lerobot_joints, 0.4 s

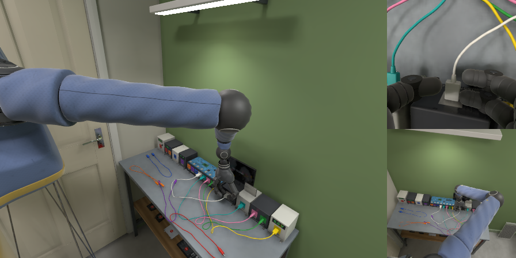R joints 86 46 -121 84 -63 -6 46, 764 -491 47, -4 -17 -98, 13 98 -17, 24, tips 0 -24 159, 15 23 159, -15 22 160. Torso joints 890. Base. Camera 36 -882 814, 69 60 -41, 66 -75 1
{"j1.pos": 85.7, "j2.pos": 46.3, "j3.pos": -121.2, "j4.pos": 83.6, "j5.pos": -63.4, "j6.pos": -6.0, "j7.pos": 46.1, "grip.pos": 16, "thumb_x.pos": 0.0, "thumb_y.pos": -24.3, "thumb_z.pos": 158.8, "index_x.pos": 15.2, "index_y.pos": 22.7, "index_z.pos": 159.5, "middle_x.pos": -15.2, "middle_y.pos": 21.5, "middle_z.pos": 159.9, "t1.pos": 890.3, "forward.pos": 0.0, "left.pos": 0.0, "turn_left.pos": 0.0}

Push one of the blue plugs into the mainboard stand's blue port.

{"j1.pos": 87.0, "j2.pos": 48.3, "j3.pos": -120.5, "j4.pos": 86.8, "j5.pos": -64.2, "j6.pos": -6.1, "j7.pos": 46.8, "grip.pos": 16, "thumb_x.pos": 0.0, "thumb_y.pos": -23.3, "thumb_z.pos": 158.8, "index_x.pos": 15.2, "index_y.pos": 21.7, "index_z.pos": 160.5, "middle_x.pos": -15.2, "middle_y.pos": 22.7, "middle_z.pos": 160.1, "t1.pos": 890.4, "forward.pos": -0.2, "left.pos": 0.0, "turn_left.pos": 0.0}
